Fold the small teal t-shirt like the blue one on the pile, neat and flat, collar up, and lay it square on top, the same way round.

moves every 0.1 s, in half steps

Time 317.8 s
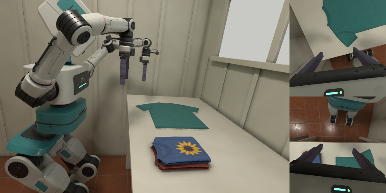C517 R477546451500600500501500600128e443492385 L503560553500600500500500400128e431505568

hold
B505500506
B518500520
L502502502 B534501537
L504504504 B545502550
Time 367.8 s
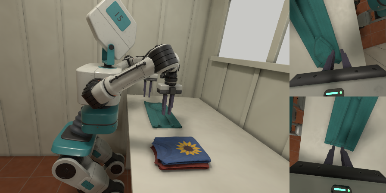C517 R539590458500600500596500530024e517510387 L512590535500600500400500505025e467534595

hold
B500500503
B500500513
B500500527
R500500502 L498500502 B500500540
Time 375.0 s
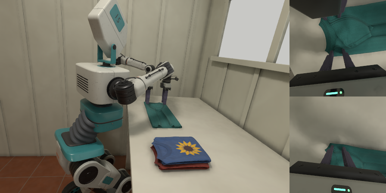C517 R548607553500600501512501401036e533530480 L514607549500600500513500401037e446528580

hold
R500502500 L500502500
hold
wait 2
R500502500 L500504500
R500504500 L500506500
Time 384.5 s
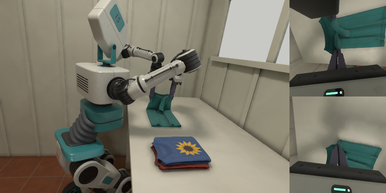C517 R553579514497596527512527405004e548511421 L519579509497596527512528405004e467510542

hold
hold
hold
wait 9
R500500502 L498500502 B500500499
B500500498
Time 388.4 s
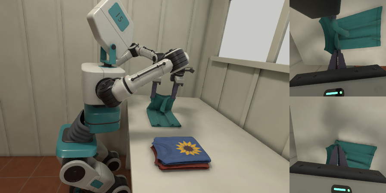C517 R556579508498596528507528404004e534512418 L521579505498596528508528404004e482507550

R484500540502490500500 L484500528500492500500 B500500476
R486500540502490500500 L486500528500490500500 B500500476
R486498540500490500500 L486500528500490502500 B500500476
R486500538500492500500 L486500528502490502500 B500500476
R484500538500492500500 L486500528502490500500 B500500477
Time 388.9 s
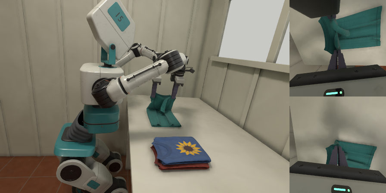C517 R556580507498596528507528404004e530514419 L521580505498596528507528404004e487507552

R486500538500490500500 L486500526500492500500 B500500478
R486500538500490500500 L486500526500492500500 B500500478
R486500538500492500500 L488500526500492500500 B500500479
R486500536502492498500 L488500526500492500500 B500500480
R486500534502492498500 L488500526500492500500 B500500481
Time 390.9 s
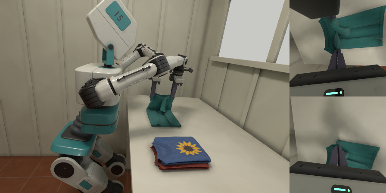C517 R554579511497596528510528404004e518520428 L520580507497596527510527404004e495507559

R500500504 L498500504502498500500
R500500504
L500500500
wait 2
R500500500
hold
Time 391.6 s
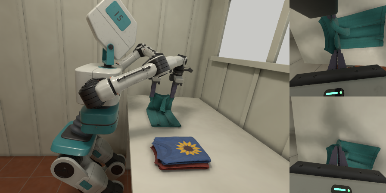C517 R554580512497596528510528405004e518520429 L519580508497596528511528405004e495507559

Le514522506
Le526540512
Le528546512
Le526544508
R500502498502498500500 L498502496502498500500
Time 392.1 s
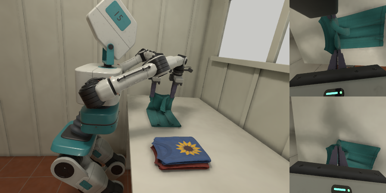C517 R554580512497596528511528405004e518520429 L519580508497596528511528405004e501516561

R498502494508496502500 L498502490504498500500
R498504486510498502500 L498504484506498502500
R500504480510500502500 L500506480506498502500
R502508476510500502500 L502508476506500500500
R502510472512500502500 L504510472506500500500
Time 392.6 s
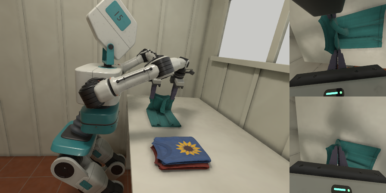C517 R554581508495594535511535407004e521520418 L519581503496595532512533406004e505516554

R502512470512500502500 L504512470506500500500
R504514468514500502500 L504514468506500502500
R504516466514498502500 L504516466508500502500
R506518464514498502500 L504518464508500500500e514498444
R506520464514500502500 L504520464508500500500
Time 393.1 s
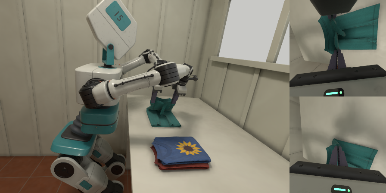C517 R555586498494588548511548413004e524524401 L521585493495592540512540409004e509516541

R504522464514500502500 L504522462508500500500
R504524462514500502500 L504524462508500500500
R504524462516500502500 L506526462508502500500
R504526462516500502500 L506526464508502502500
R506526462514500502500 L504526464508500502500
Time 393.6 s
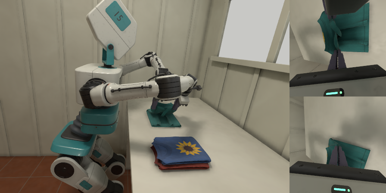C517 R556591488493581559510559420004e524533384 L522592484494588546511547412004e513519526

R506526464514500502500 L504526464508500500500
R504526466514500502500 L504526466508500500500
R504526468514500502500 L504526468508500500500
R504526470512500502500 L504526470508500500500
R502524474510500502500 L504524472506500500500
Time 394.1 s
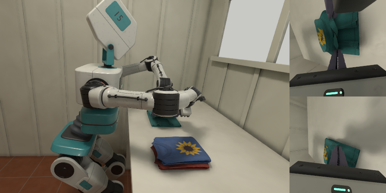C517 R558599479491572569509570429004e521543371 L523599474493584554511554417004e515525511

R502522476510500502500 L504522476504500500500
R504518478508500500500 L502518480504500500500
R504516482508500500500 L502514482504502500500
R500510488 L502510488
L500506496502500500500
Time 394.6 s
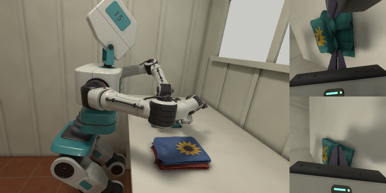C517 R558603474491567574508574434004e519549365 L524603470493582557510557418004e514530503

hold
hold
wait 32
R502498500500500500518 L500498498500500500518
R502496498498500500500 L502496498498500500500
R500494498 L502496496
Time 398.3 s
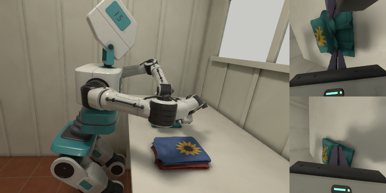C517 R558603474491568573508574433004e519549365 L524603469493582556510557418004e514530503

R500496496496500500500 L500498496498498500500
R502498494494500500500 L500498494
R502498494494500500500 L502500494496500500500e498492500
R502500494492500500500 L502500492494500500500e496486502
R502500490490500498500 L502500490492500500500e496486504
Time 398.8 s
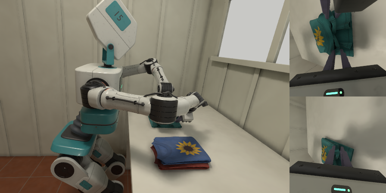C517 R559602472491571570508571430022e519546366 L524603468493584554511555417022e514528503

R502502488488500498500 L502502488492500500500e498492506
R502502486486500498500 L502502486490500498500e500494506
R502502484486500498500 L500502484490500498500
R502502482486500498500 L500500482490500498500
R502502482486500498500 L502500482492500500500
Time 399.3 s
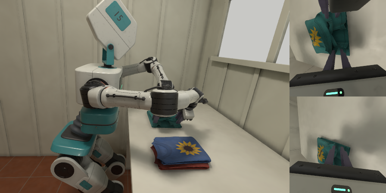C517 R559603469492579561510562422022e520541368 L524603464494588547511548413022e514526504

R502502482486500498500 L504502482492500500500
R502502480486500498500 L502502480490500498500
R502502480486500500500 L502502480490500498500
R502502482486500500500e500476512 L502500482490500498500
R504502482484500498500 L502502480488500498500
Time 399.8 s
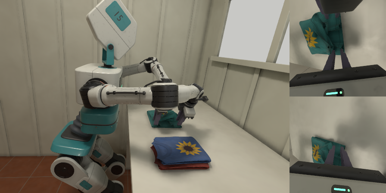C517 R560603463493587549510550414022e520536370 L525603459495592539512539409022e514527505

R504500478484500498500 L502500478486500498500
R504500478484500498500 L502500478486500500500
R502502478484498498500 L502500478488500500500
R502502478484500498500 L504500478488500498500
R504500478482500498500 L504500478488500498500
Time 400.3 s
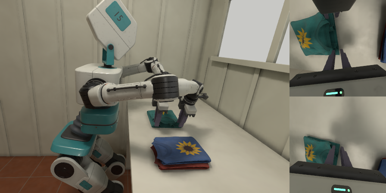C517 R561604458495593537512537408022e520531373 L526603453496596528512529405022e514527507

R504500480482500498500 L502500480488500498500
R502500482484500498500 L500500482488500498500
R502498482486500498500 L500498482488500498500
R502496486486500498500 L500496486488500500500
R502492488486500498500 L500494488488500500500
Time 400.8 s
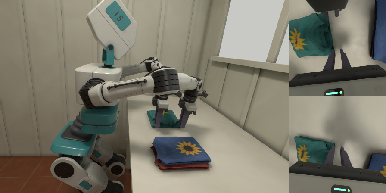C517 R562603452497598521512522403022e520526378 L526603448497599516513516402022e515527510

R502488490486500498500 L500488488490500498500
R502484488486500498500 L500484488490500498500
R504480488486500498500 L502480490490500498500
R502478492488500498500 L502478492490500500500
R502478492488500500500 L500476492492500500500
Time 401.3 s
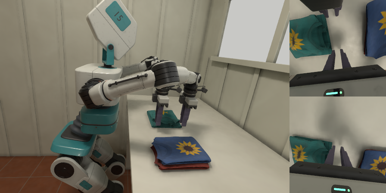C517 R562599449499600509513509401022e520522383 L526598445499600506513507401022e515526514

R502476492488500500500 L500476492492500498500
R502476494490500498500 L500476492492500498500
R502478496492500498500 L500478494492500500500
R500488496494500500500 L500488498
hold
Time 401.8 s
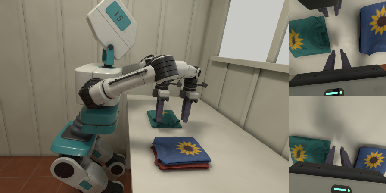C517 R563593448499600500513501401022e519518387 L526593443499600500513500401022e515524517

R500500500
hold
L500500500 B499500501
B491500511
B477499527
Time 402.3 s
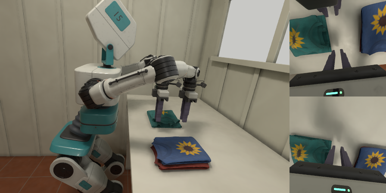C517 R562593449499600500514500401022e519518388 L526593444499600500514500401022e513524518

B466499540
R496496502 B464499542
R500500502 B473499532
B488500514
R504504496
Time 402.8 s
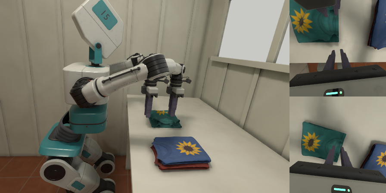C517 R548593463500600500525500403022e513518397 L512593453500600500526500403022e491524525

hold
hold
hold
hold
R500500502500500500492 L502500502500500500492
R498500512500502502500 L510500516500502498500
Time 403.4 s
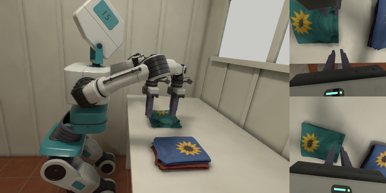C517 R548593462499600500525500403022e513518397 L513593453500600500525500403022e492524525

R496500524500502504500 L520500532500502496500
R494502534498504504500 L528502546500504494500
R494502540498504506500 L532502552502504494500
R494500544498504508500 L536502556502504494500
R494502546500506508500 L536502558502506492500
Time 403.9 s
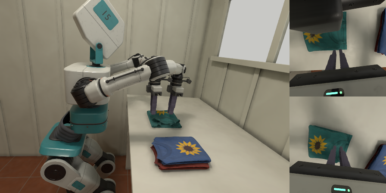C517 R547593473493600499521500402014e514520407 L521593467505600501521499402014e492525535

R492504546500506508500 L538504560502508490500
R492504542498506508500 L536504556502508490500
R492504538498508508500 L534506552502506490500e490498534
R492504534498508508500 L530508546504506490500e488496532
R492506528498506508500 L524508536502506492500
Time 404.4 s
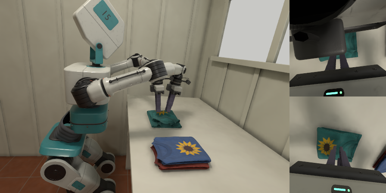C517 R544594483485599498515500401014e515525420 L530595481514599502515500401014e489525547

R492508524498506508500 L520508528502506492500
R494512516 L516512522502504494500
R496518512500500502500 L512518518502502496500
R498522510500500502500 L510522514500500496500
R498526510500500504500 L510524510
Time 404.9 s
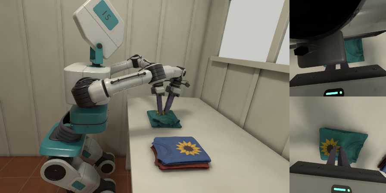C517 R543598487481598497512500401014e514529426 L534599486519598502512500401014e488527551

R498526506 L506524508500498498500
R496524504 L504522506
R498522502500500500500 L504518504500500498500
R498518502 L504514502
R500512500 L502508500
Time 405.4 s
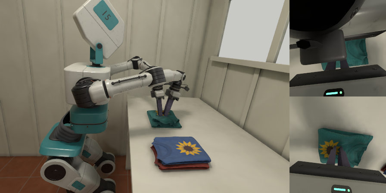C517 R543604488479598497513500401014e515533428 L535604487521598502513500401014e488530553

hold
hold
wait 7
R504500500500500496508 L496498500500500504508
R508502498502500494515 L492498498500500506515
R512502498502500494500 L490500494500500506500
